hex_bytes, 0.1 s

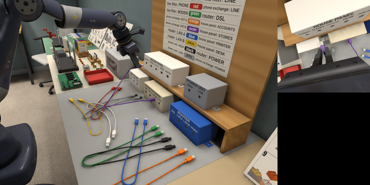R -8 316 868, 39 90 19, 43 0 -90, 13. Base. Camera 486, 0 48 88, 100 -1 0

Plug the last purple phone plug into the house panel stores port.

8377FC8438017FE7F3FFF800800800
